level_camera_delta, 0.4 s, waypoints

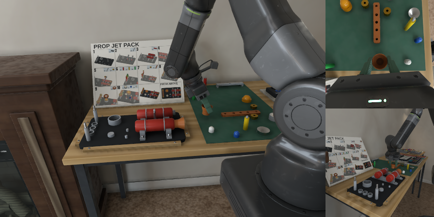R 157 375 736, 44 90 6, 12 0 -99, 42. Camera 1229, -2 45 89, 100 4 0

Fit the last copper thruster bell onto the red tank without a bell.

R497486499497501535490
